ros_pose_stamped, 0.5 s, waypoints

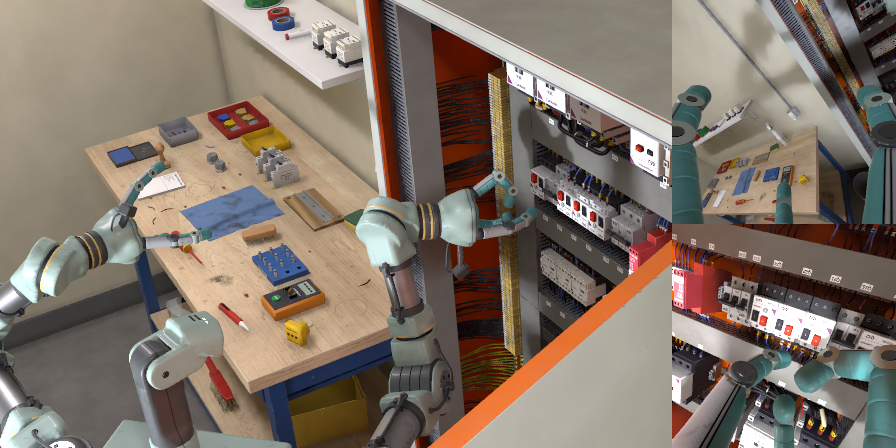R 594 -377 1520, 43 -90 -9, 88 40 25, 9, tips 0 0 146, 16 9 108, -16 9 108. L 455 194 1558, 88 -48 -7, -48 -87 -13, 142, tips 0 82 147, 71 -41 147, -71 -41 147. Camera -959 -713 2452, 79 35 -50, 33 -94 -12
right_pose: {position: {x: 0.5944, y: -0.3770, z: 1.5200}, orientation: {x: 0.467, y: 0.571, z: -0.286, w: 0.612}}
right_gripper: {position: 0.0093}
right_thumb: {thumb_x: 0.0000, thumb_y: -0.0002, thumb_z: 0.1463}
right_index: {index_x: 0.0165, index_y: 0.0094, index_z: 0.1081}
right_middle: {middle_x: -0.0162, middle_y: 0.0094, middle_z: 0.1082}
left_pose: {position: {x: 0.4545, y: 0.1938, z: 1.5576}, orientation: {x: 0.695, y: -0.228, z: 0.670, w: 0.124}}
left_gripper: {position: 0.1421}
left_thumb: {thumb_x: 0.0000, thumb_y: 0.0820, thumb_z: 0.1466}
left_index: {index_x: 0.0711, index_y: -0.0411, index_z: 0.1465}
left_middle: {middle_x: -0.0711, middle_y: -0.0410, middle_z: 0.1465}

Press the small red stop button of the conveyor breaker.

right_pose: {position: {x: 0.6210, y: -0.4283, z: 1.5139}, orientation: {x: 0.467, y: 0.571, z: -0.286, w: 0.612}}
right_gripper: {position: 0.0094}
right_index: {index_x: 0.0166, index_y: 0.0094, index_z: 0.1083}
right_middle: {middle_x: -0.0156, middle_y: 0.0088, middle_z: 0.1089}
left_pose: {position: {x: 0.4548, y: 0.1931, z: 1.5576}, orientation: {x: 0.695, y: -0.228, z: 0.671, w: 0.123}}
